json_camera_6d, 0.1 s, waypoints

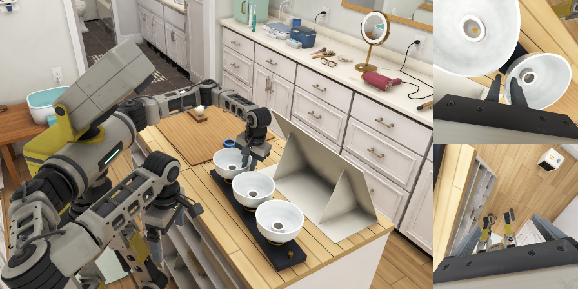R -113 223 879, 0 83 55, -33 52 -79, 110. L 109 79 1278, -11 78 62, -78 -45 42, 20. Base. Camera 881, 0 -83 -55
{"right": {"position": [-0.113, 0.223, 0.879], "rotation": [0.944, 0.182, -0.277, -0.331, 0.520, -0.787], "gripper": 0.110}, "left": {"position": [0.109, 0.079, 1.278], "rotation": [-0.611, 0.440, -0.658, -0.784, -0.453, 0.424], "gripper": 0.020}, "base": [0.000, 0.000, 0.000]}

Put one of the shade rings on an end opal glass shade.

{"right": {"position": [-0.114, 0.223, 0.880], "rotation": [0.944, 0.182, -0.277, -0.331, 0.520, -0.787], "gripper": 0.110}, "left": {"position": [0.108, 0.061, 1.268], "rotation": [-0.611, 0.438, -0.660, -0.784, -0.451, 0.427], "gripper": 0.020}, "base": [0.000, 0.000, 0.000]}
